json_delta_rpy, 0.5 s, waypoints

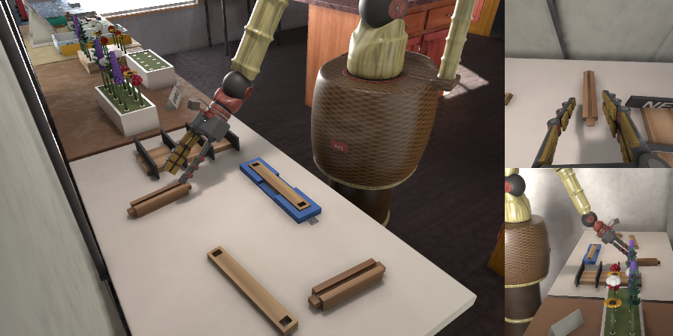R 619 -244 76, 75 -13 -65, -17 -99 0, 57. Base. Camera 1081 458 628, -60 -57 -56, -66 75 -4

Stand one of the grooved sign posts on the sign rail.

{"arm": {"position": {"x": 0.8, "y": -1.3, "z": -39.8}, "rotation": {"roll": -0.5, "pitch": -0.4, "yaw": 0.0}}}
